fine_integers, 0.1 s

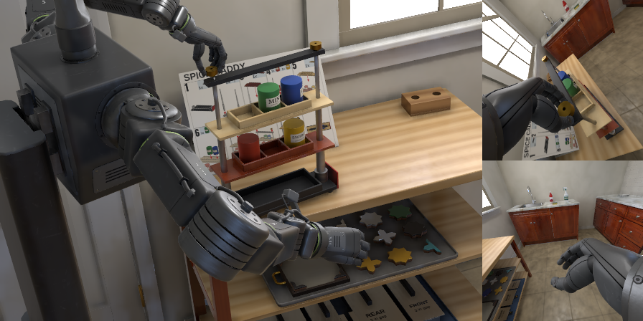R 371 -330 303, 46 54 -71, 77 -64 0, 24, tips 13 21 104, 18 58 106, 3 58 105, -11 58 103, -23 60 91. L 436 250 431, -1 0 -100, -99 11 1, 22, tips 12 -22 104, 18 -58 105, 3 -57 104, -11 -53 102, -23 -56 92. Base. Camera -359 -1280 1234, 41 74 -52, 84 -53 -9
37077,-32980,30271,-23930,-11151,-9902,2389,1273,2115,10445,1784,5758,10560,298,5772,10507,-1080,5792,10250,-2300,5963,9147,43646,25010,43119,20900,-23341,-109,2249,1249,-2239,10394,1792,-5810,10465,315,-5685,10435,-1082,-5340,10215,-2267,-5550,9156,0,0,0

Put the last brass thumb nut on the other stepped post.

37068,-32983,30264,-23929,-11149,-9902,2389,1273,2116,10445,1784,5758,10560,298,5772,10507,-1080,5792,10250,-2300,5963,9147,43843,24924,43067,20903,-23341,-106,748,1498,-4144,9790,1721,-4520,10097,350,-5166,10265,-1082,-5340,10215,-2267,-5550,9156,2,-1,-1
